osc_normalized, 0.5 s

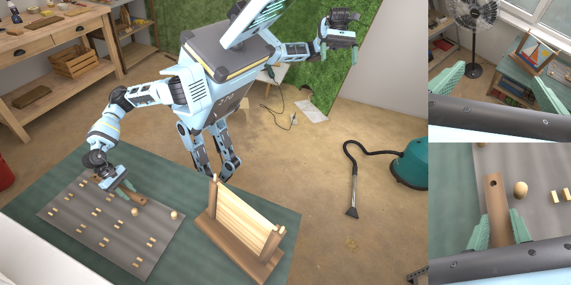R 68 -585 56, 61 21 -77, 34 -94 0, 33. L 420 243 526, 54 -69 -48, -77 -64 5, 110. Base. Camera 688 -727 930, -49 51 -71, 70 71 3

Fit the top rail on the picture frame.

[0.325, 0.112, 0.581, -0.003, 0.005, -0.059, 0.57, 0.000, 0.000, 0.000, 0.000, 0.000, 0.000, -1.00, 0.000, 0.000, 0.000]
